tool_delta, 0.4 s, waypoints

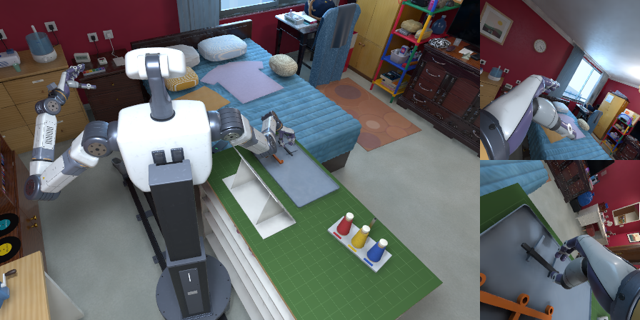R 317 1222 1350, 19 93 -32, 87 0 50, 32, tips 15 24 124, 24 70 125, 7 71 125, -10 40 66, -22 39 60. L -647 720 1207, 74 17 65, 54 42 -73, 96, tips 15 12 123, 21 -106 124, 4 -106 125, -13 -107 122, -28 -104 102. Base. Camera 1276, 2 71 70, 100 -3 0

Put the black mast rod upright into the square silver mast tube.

R500499503500500500501t500501500i500500500m500500500r500500500l500500499 L501501499500500500500 B500500500
